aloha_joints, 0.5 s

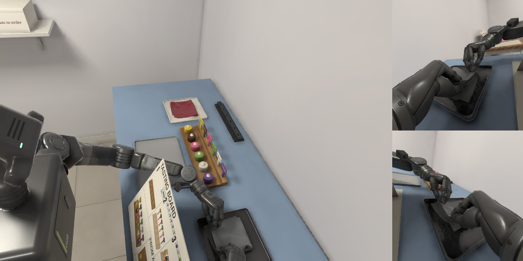R joints 39 31 -38 75 109 -48 -46, 545 -79 856, 0 66 -75, 62 59 52, 0, tips 15 42 124, 24 50 126, 7 49 127, -10 43 56, -22 42 51. L joints 43 28 -49 76 109 -38 -43, 544 20 854, 0 -66 -75, -62 59 -52, 0, tips 14 -38 126, 25 -52 126, 6 -50 126, -10 -43 56, -22 -42 51. Torso joints 292. Base. Camera 279 -419 1770, 25 71 -66, 96 -27 7
[0.757, 0.494, -0.859, 1.326, 1.910, -0.664, -0.746, 0.00, 0.014, -0.038, 0.126, 0.025, -0.052, 0.126, 0.006, -0.050, 0.126, -0.010, -0.043, 0.056, -0.022, -0.042, 0.051, 0.676, 0.533, -0.664, 1.311, 1.899, -0.832, -0.806, 0.00, 0.015, 0.042, 0.124, 0.024, 0.050, 0.126, 0.007, 0.049, 0.127, -0.010, 0.043, 0.056, -0.022, 0.042, 0.051, 0.292, 0.000, 0.000, 0.000]

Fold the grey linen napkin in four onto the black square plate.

[0.748, 0.502, -0.856, 1.337, 1.910, -0.663, -0.746, 0.00, 0.020, -0.079, 0.105, 0.018, -0.032, 0.117, 0.004, -0.031, 0.115, -0.010, -0.043, 0.056, -0.021, -0.042, 0.051, 0.666, 0.538, -0.662, 1.319, 1.899, -0.832, -0.808, 0.00, 0.020, 0.077, 0.106, 0.018, 0.031, 0.117, 0.003, 0.030, 0.114, -0.010, 0.043, 0.056, -0.021, 0.041, 0.052, 0.292, 0.000, 0.000, 0.000]
